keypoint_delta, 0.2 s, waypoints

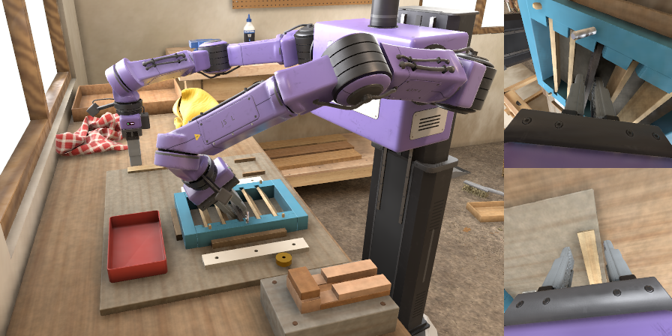R -311 455 1052, 0 100 0, -26 0 96, 48. L -40 469 807, 46 79 40, -79 57 -22, 15. Base. Camera 1309, 0 42 91, 100 1 0

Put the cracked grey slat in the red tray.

L500500500512491503488508496 B500500500
